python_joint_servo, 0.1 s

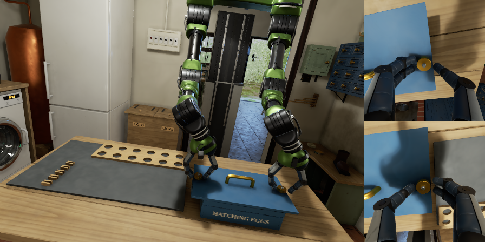R joints -1 31 56 40 -85 89, 649 -144 100, 0 -1 -100, -3 -100 1, 35, tips 0 -28 145, 12 25 146, -12 25 146. L joints -13 32 53 -40 -84 -89, 659 155 101, 0 -1 -100, 28 96 -1, 35, tips 0 27 145, 12 -25 147, -12 -27 147. Torso joints 748. Base. Camera 1277 -205 501, -95 -3 -32, -7 99 12
right.servo_j([-0.016, 0.534, 0.973, 0.693, -1.490, 1.562])
right.gripper.move(0.035)
right.move_thumb(0.000, -0.028, 0.145)
right.move_index(0.012, 0.025, 0.146)
right.move_middle(-0.012, 0.025, 0.146)
left.servo_j([-0.233, 0.562, 0.927, -0.695, -1.471, -1.555])
left.gripper.move(0.035)
left.move_thumb(0.000, 0.027, 0.145)
left.move_index(0.012, -0.025, 0.147)
left.move_middle(-0.012, -0.027, 0.147)
torso.move(0.748)
base.move(0.000, 0.000, 0.000)

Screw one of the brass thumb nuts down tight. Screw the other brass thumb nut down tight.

right.servo_j([-0.012, 0.539, 0.963, 0.702, -1.506, 1.538])
right.gripper.move(0.036)
right.move_thumb(0.000, -0.027, 0.145)
right.move_index(0.012, 0.026, 0.146)
left.servo_j([-0.237, 0.570, 0.912, -0.705, -1.489, -1.527])
left.gripper.move(0.036)
left.move_index(0.012, -0.026, 0.147)
left.move_middle(-0.012, -0.026, 0.146)
